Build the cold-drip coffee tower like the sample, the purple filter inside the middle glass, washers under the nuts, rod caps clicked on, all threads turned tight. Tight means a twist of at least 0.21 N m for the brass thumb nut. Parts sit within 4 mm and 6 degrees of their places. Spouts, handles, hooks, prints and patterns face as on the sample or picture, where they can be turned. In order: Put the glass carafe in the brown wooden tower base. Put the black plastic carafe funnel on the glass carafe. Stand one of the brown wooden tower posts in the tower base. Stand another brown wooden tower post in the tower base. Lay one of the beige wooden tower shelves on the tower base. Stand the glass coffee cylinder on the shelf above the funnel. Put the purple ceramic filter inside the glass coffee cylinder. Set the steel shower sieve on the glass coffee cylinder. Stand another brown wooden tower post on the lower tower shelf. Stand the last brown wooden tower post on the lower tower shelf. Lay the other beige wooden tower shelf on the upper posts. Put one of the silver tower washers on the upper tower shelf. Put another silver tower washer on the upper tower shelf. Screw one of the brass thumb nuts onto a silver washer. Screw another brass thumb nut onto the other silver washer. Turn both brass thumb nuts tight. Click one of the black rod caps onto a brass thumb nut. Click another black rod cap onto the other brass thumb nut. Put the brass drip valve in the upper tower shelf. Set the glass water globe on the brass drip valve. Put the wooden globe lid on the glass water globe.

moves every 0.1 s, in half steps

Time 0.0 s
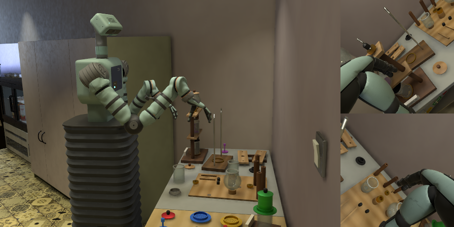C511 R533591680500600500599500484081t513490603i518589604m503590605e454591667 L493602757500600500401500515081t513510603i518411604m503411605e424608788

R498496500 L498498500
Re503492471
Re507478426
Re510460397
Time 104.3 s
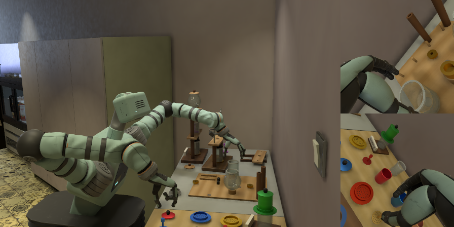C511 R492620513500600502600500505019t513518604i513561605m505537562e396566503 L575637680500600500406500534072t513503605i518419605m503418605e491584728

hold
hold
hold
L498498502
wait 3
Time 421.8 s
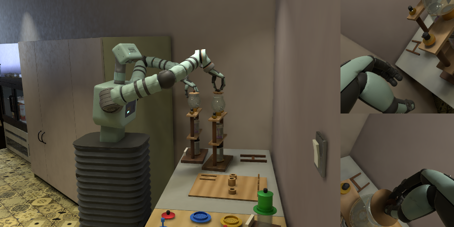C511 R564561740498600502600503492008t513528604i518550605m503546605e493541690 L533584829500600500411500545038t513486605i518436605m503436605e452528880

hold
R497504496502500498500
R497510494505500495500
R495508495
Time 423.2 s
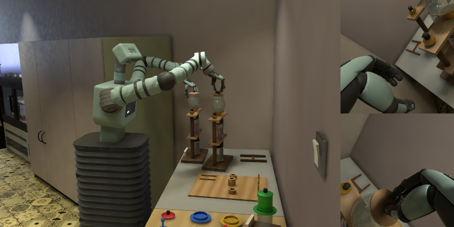C511 R564564740500600504600501492008t513528604i518550605m503546605e493543687 L533584829500600500411500545038t513486605i518436605m503436605e452528880

R498508498
R497508496
hold
hold
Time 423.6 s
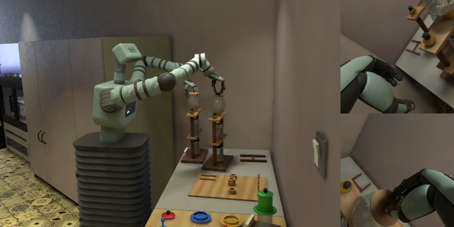C511 R565566740500600504600501492008t513528604i518550605m503546605e493544686 L533584829500600500411500545038t513486605i518436605m503436605e452528880

R496498499
hold
Rt501505498i499495498m500499499
R498496498t500502500i500498500m500499500
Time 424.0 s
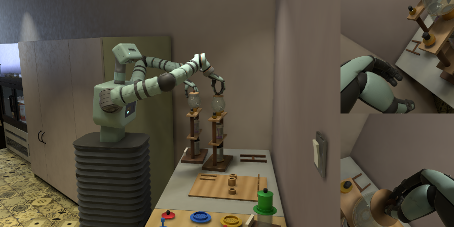C511 R564566740500600504600501492008t513528604i518550605m503546605e493544686 L533584829500600500411500545038t513486605i518436605m503436605e452528880

R498494498t500499500i500501500m500501500
Rt500499500i500502500m500502500
R496492499t500499500i500502500m500502500
R496480499t500498500i500503500m500503500
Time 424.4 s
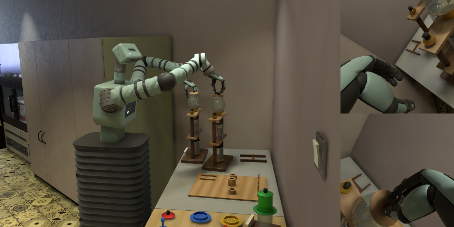C511 R565565740500600504600501492012t513526605i518552606m503548605e493543687 L533584829500600500411500545038t513486605i518436605m503436605e452528880

R495466497t500495500i500505500m500507500
R490454492t500489500i500510500m500513500
R483448483t500485500i500514500m500516500
R467454465t500486500i500513500m500516500
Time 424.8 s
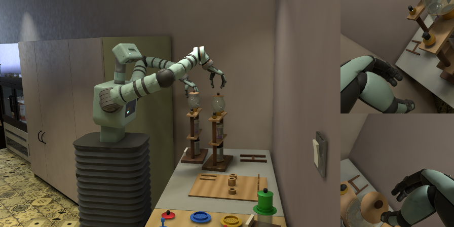C511 R562556738500600504600501492037t513514605i518565606m503563605e492539687 L533584829500600500411500545038t513486605i518436605m503436605e452528880

R452466448t500492500
R443480431t500496500
R440492423
R443502429
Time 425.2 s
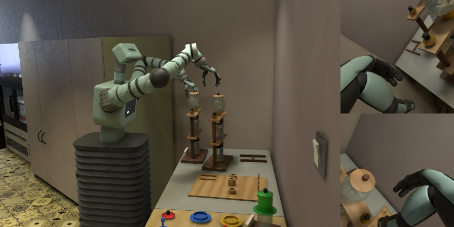C511 R551553723501600505600500492050t513508605i518570606m503571605e485537670 L533584829500600500411500545038t513486605i518436605m503436605e452528880

R453506441
R466506457
R476506470
R487502484
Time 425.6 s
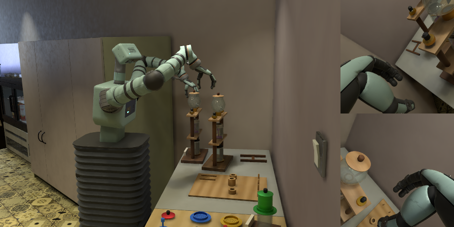C511 R545554715500600505600500492050t513508605i518570606m503571605e479538659 L533584829500600500411500545038t513486605i518436605m503436605e452528880

R495498493
hold
hold
hold
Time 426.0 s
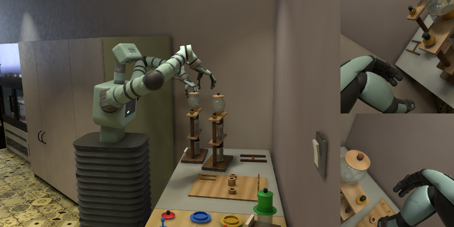C511 R545554714500600504600501492050t513508605i518570606m503571605e479538659 L533584829500600500411500545038t513486605i518436605m503436605e452528880

hold
hold
hold
hold
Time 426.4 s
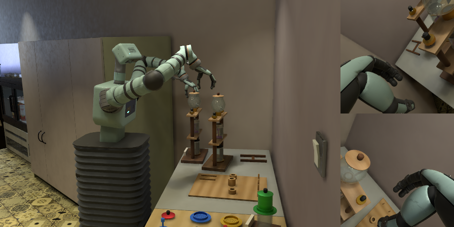C511 R545554714500600504600501492050t513508605i518570606m503571605e479538659 L533584829500600500411500545038t513486605i518436605m503436605e452528880

done
